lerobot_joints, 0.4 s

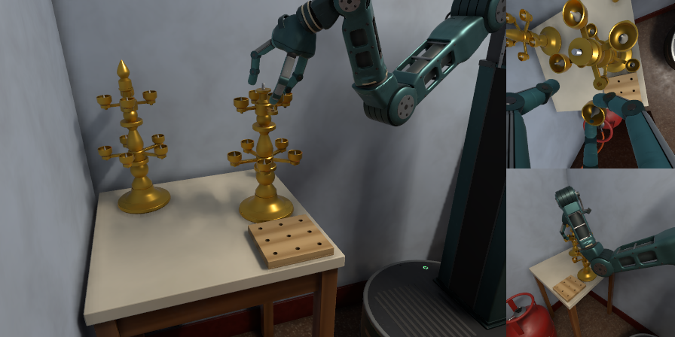R joints -15 52 104 -52 -104 -154, 609 13 1057, 31 -22 -92, -62 69 -37, 55, tips 0 -56 152, 11 6 153, -33 19 153. Torso joints 565. Base. Camera 893 815 1252, -25 -88 -41, -96 29 -3
{"j1.pos": -15.3, "j2.pos": 52.3, "j3.pos": 104.1, "j4.pos": -51.6, "j5.pos": -104.3, "j6.pos": -154.0, "grip.pos": 37, "thumb_x.pos": 0.0, "thumb_y.pos": -56.2, "thumb_z.pos": 152.4, "index_x.pos": 10.9, "index_y.pos": 6.3, "index_z.pos": 152.8, "middle_x.pos": -33.3, "middle_y.pos": 19.2, "middle_z.pos": 152.9, "t1.pos": 565.1, "forward.pos": 0.0, "left.pos": 0.0, "turn_left.pos": 0.0}

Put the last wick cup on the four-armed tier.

{"j1.pos": -11.3, "j2.pos": 50.5, "j3.pos": 107.5, "j4.pos": -48.6, "j5.pos": -104.2, "j6.pos": -156.4, "grip.pos": 27, "thumb_x.pos": 0.0, "thumb_y.pos": -57.0, "thumb_z.pos": 152.6, "index_x.pos": 7.1, "index_y.pos": 4.0, "index_z.pos": 150.9, "middle_x.pos": -28.0, "middle_y.pos": 16.7, "middle_z.pos": 152.0, "t1.pos": 565.2, "forward.pos": 0.1, "left.pos": 0.0, "turn_left.pos": 0.0}
